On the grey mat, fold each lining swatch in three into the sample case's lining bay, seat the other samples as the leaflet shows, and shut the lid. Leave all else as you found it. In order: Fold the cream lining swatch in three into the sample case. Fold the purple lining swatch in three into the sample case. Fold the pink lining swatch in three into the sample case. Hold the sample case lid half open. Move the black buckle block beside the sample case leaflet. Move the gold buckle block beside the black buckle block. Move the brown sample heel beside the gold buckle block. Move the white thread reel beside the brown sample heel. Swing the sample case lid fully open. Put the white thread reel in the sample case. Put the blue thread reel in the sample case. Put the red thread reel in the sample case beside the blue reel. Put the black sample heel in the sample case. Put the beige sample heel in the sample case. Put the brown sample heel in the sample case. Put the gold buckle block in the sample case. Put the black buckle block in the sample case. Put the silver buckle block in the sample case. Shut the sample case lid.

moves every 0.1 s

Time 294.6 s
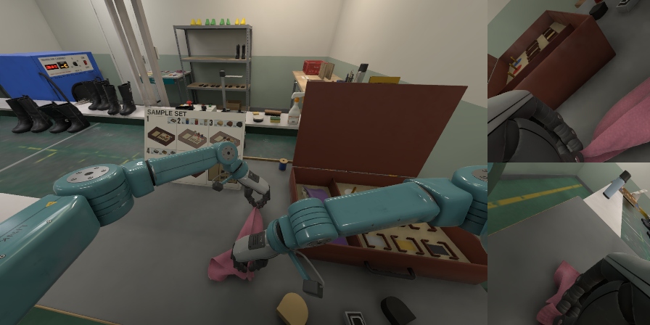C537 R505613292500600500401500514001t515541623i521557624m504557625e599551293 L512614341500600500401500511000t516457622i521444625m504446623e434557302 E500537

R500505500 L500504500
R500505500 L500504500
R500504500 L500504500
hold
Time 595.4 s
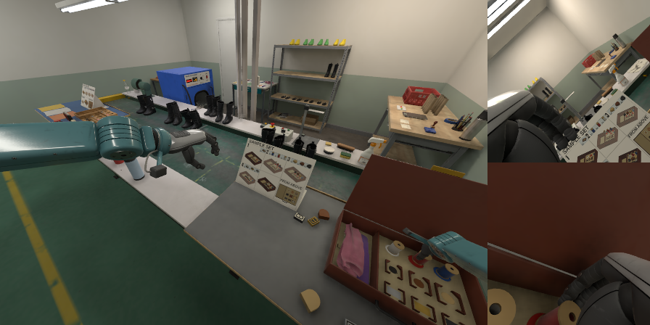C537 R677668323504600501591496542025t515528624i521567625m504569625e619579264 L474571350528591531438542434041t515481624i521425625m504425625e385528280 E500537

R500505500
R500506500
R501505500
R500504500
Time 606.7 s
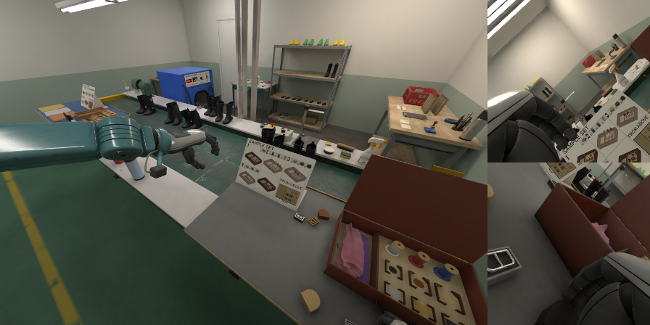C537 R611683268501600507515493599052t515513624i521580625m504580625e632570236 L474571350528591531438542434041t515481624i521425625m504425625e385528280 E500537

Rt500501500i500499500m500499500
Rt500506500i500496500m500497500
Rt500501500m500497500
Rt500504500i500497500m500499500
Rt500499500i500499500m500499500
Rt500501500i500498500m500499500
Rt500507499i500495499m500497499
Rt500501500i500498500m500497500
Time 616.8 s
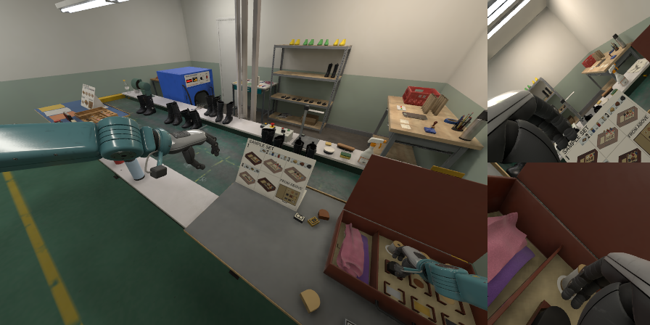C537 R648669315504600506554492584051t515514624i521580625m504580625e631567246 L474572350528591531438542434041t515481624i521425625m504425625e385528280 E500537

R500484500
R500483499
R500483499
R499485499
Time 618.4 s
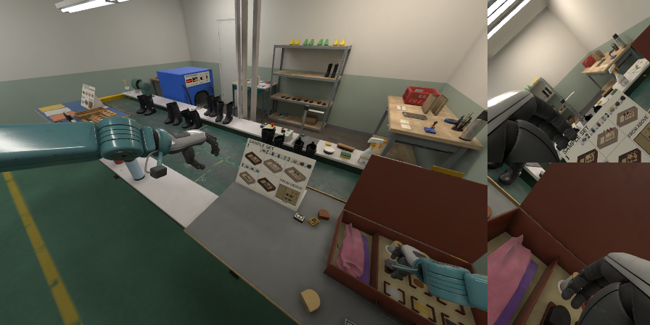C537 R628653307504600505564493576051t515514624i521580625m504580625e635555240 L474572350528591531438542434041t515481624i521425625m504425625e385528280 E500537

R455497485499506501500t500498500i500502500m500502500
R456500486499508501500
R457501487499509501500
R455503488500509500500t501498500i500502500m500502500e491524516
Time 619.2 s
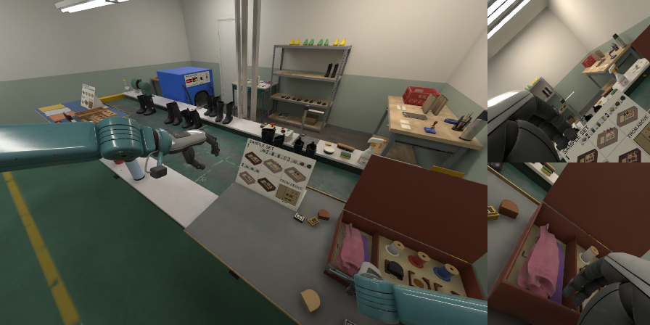C537 R588655296503600503582496557060t515509625i521585625m504584625e627575250 L474572350528591531438542434041t515481624i521425625m504425625e385528280 E500537

R460508492499509500500
R466509495499509500500t500496500i500503500m500504500
R471509496500509500500e476524513
R476509497500507500500t500498500m500502500
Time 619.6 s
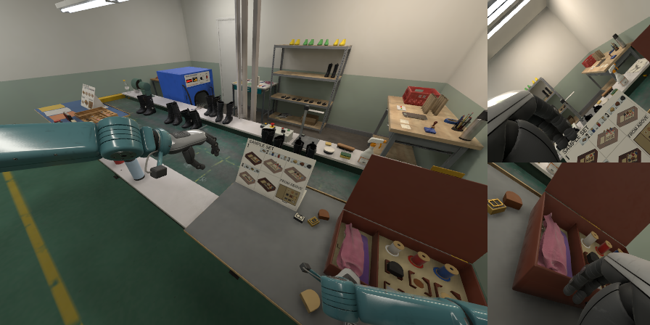C537 R574659293504600502589496545067t515506625i522588626m504588625e615589256 L474572350528591531438542434041t515481624i521425625m504425625e385528280 E500537

R480509498500505500500
R483510498500504500500
R485511498500503499500
R487511499500503499500
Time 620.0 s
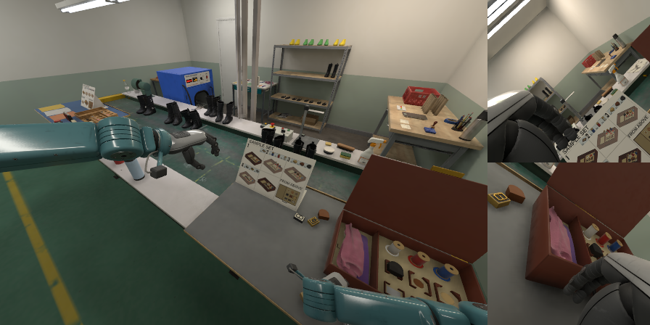C537 R567663292505600502592495540068t515505625i522588625m504588625e607596258 L474572350528591531438542434041t515481624i521425625m504425625e385528280 E500537

R488511500500503500500
R490510500500503500500
R493510500500503500500
R495510501500503500500
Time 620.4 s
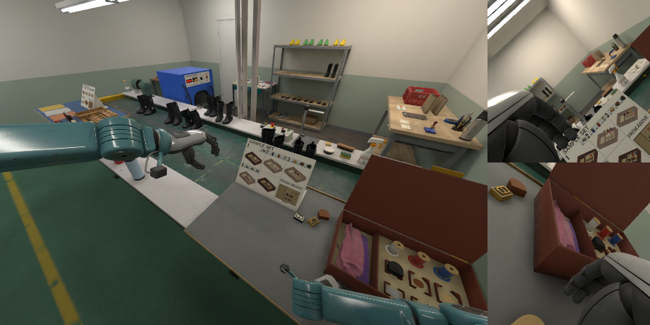C537 R563668293505600502593495535068t515505625i522588625m504588625e602600259 L474572350528591531438542434041t515481624i521425625m504425625e385528280 E500537

R496508501
R497505500500501500500
R499502500
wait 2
R500501501t500501500m500499500
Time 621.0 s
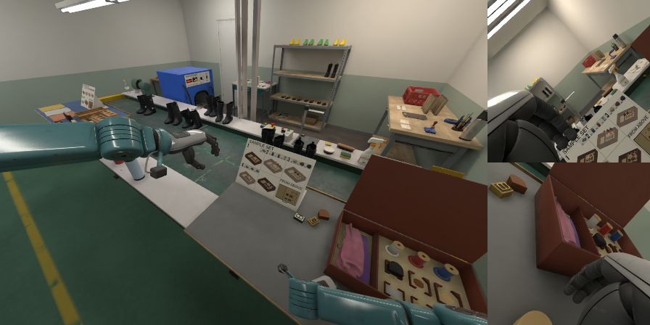C537 R562670293505600502594495534068t515505625i522588625m504588625e600601259 L474572350528591531438542434041t515481624i521425625m504425625e385528280 E500537

R499503501
R498504501
R498505501
R498506501i500499500
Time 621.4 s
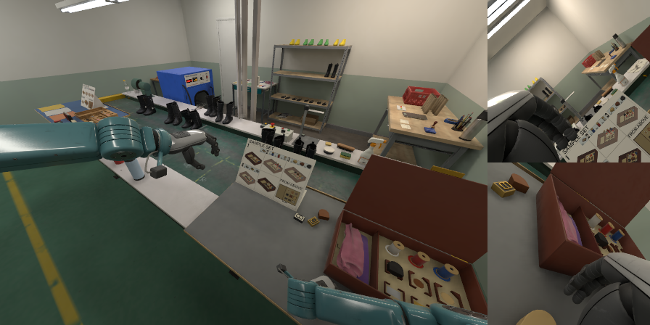C537 R562671293505600502594495534067t515506625i522588625m504588625e599602259 L474572350528591531438542434041t515481624i521425625m504425625e385528280 E500537

R499506500
R500506500
R499505501501500500500
R499505501
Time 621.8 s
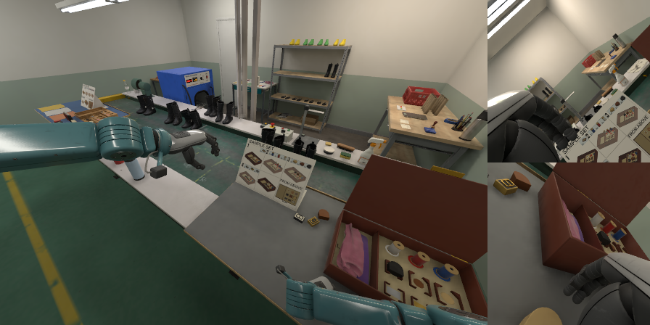C537 R561674294505600502594495534066t515506625i522587625m504588625e598603258 L474572350528591531438542434041t515481624i521425625m504425625e385528280 E500537

R499506500
R500506500
R500506500
R500506500
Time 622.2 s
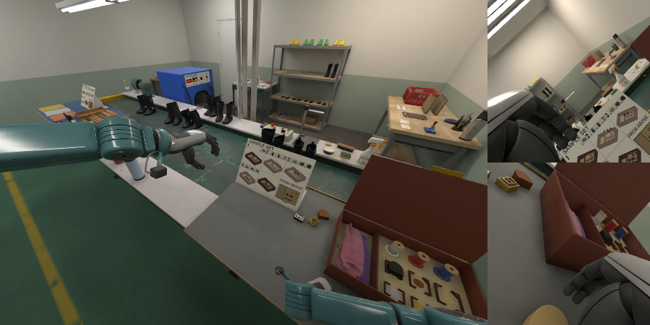C537 R561676294505600503594494534066t515506625i522587625m504588625e597603258 L474572350528591531438542434041t515481624i521425625m504425625e385528280 E500537

R500506500e498500503
R500505500
R500505500
R500506500
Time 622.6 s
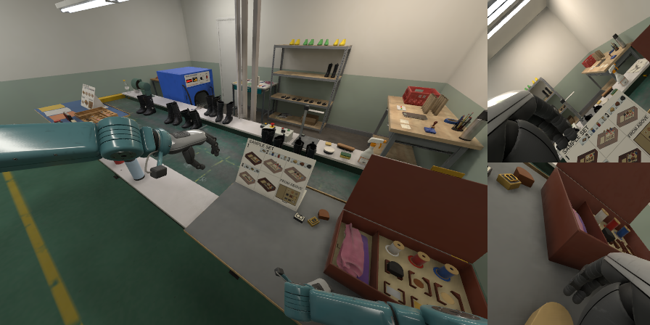C537 R561679294505600503594494534066t515506625i522587625m504588625e596604259 L474572350528591531438542434041t515481624i521425625m504425625e385528280 E500537

R500506500
R500505500
R500505500
R500506500
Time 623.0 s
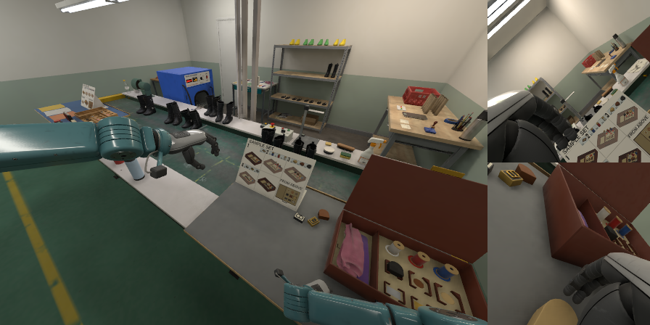C537 R561681294505600503594494534066t515506625i522587625m504588625e595604258 L474572350528591531438542434041t515481624i521425625m504425625e385528280 E500537

R500506500
R500504500
hold
hold
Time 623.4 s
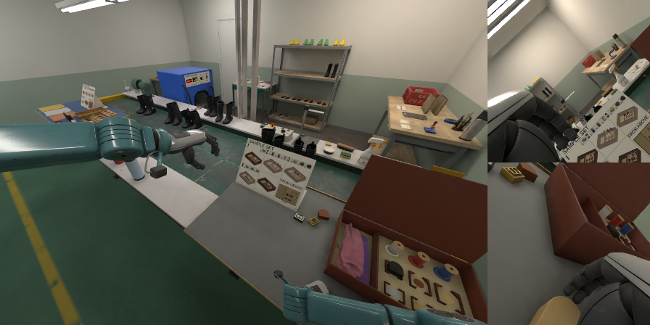C537 R561683294505600503594494534066t515506625i521587625m504587625e594605258 L474572350528591531438542434041t515481624i521425625m504425625e385528280 E500537

Ri500499500m500499500
Rt500501500
Rt500506500i499496500m500498500
Rt500502500i500498500m500498500
Rt500504500i500497500m500498500
Rt500499500i500499500m500499500
Rt500501500
Rt500507500i500495500m500497500
Rt500502500i500499500
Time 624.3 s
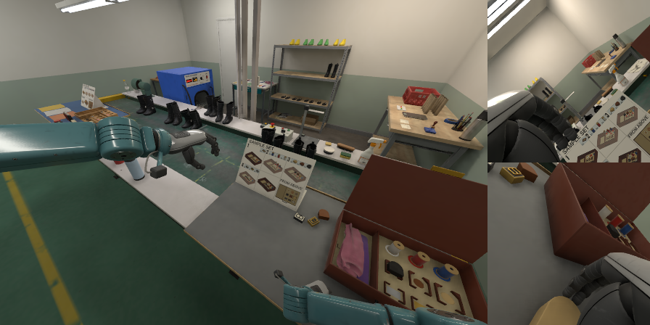C537 R561683294505600503594494534057t515511625i521582626m504585625e594605258 L474572350528591531438542434041t515481624i521425625m504425625e385528280 E500537

Rt500505500i500496500
Rt500500499i500499500
Rt500503500i500498500m500499500
Rt500508499i500495499m500497499
Rt501514499i500491499m500495499
Rt501512498i500492499
Rt501514498i499491499
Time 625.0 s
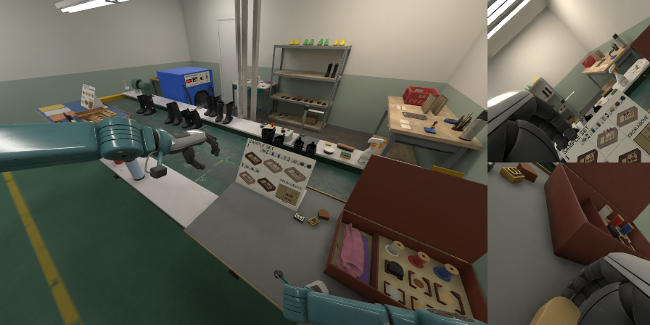C537 R561683294505600503594494534050t515516624i521579625m504581625e594605258 L474572350528591531438542434041t515481624i521425625m504425625e385528280 E500537

Rm500496499
Rt501515498i499489499m500493499
hold
hold
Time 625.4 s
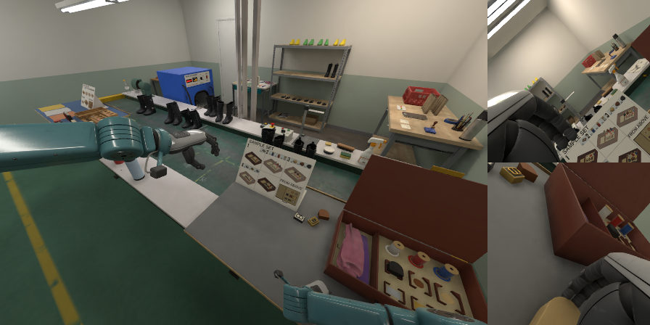C537 R561683294505600503594494534048t516516624i521578625m504580625e594605258 L474572350528591531438542434041t515481624i521425625m504425625e385528280 E500537

hold
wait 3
R500495500
R500490500
R500487500t500516497
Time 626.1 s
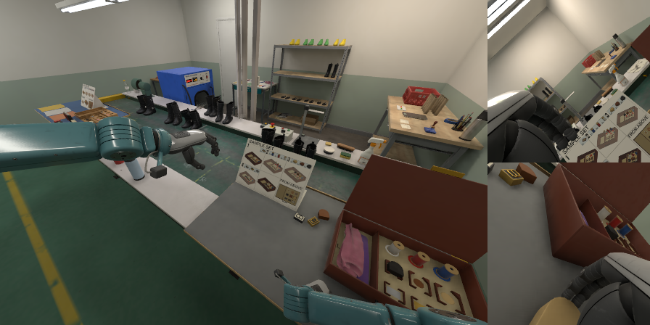C537 R561681294505600503594494534048t516516624i521578625m504580625e595604258 L474572350528591531438542434041t515481624i521425625m504425625e385528280 E500537

R501487500
R501486500
R501485501
R502484501
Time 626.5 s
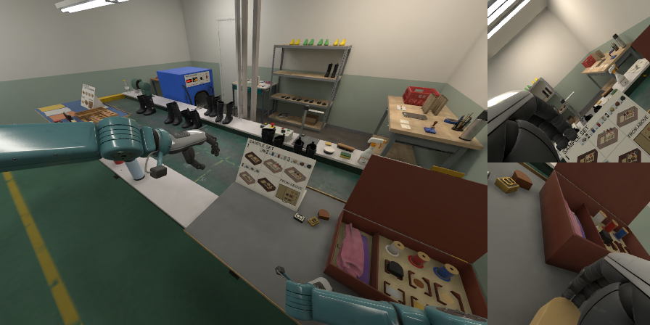C537 R561675294505600503594494534048t515516624i521578625m504580625e597603258 L474572350528591531438542434041t515481624i521425625m504425625e385528280 E500537

R502484500e507494504
R504484500499498500500
R507484500499497500500
R511483498500496500500
